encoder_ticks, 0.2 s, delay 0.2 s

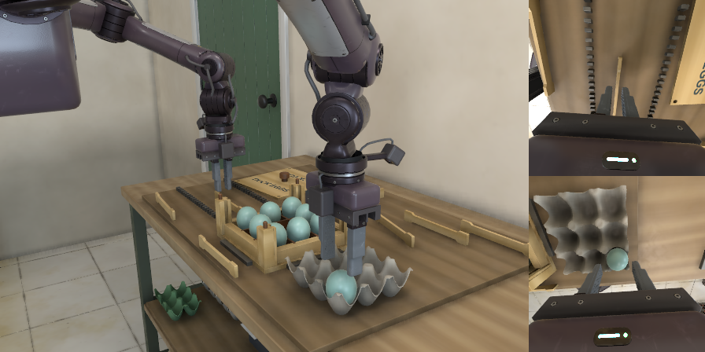R joints 97 68 -122 107 -64 -5 -50, 404 -340 102, 0 0 -100, -5 -100 0, 52. L joints 83 38 -110 88 -66 -5 47, 486 200 65, 0 0 -100, 100 -6 0, 16. Torso joints 848. Base. Camera -20 -838 416, 50 82 -28, 85 -52 -3
3151,2824,659,3268,1315,1993,1476,52,2993,2475,801,3047,1297,1994,2582,16,848,0,0,2048

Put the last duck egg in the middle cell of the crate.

3132,2814,655,3253,1335,1988,1472,52,2994,2475,801,3047,1297,1993,2583,16,848,0,0,2048
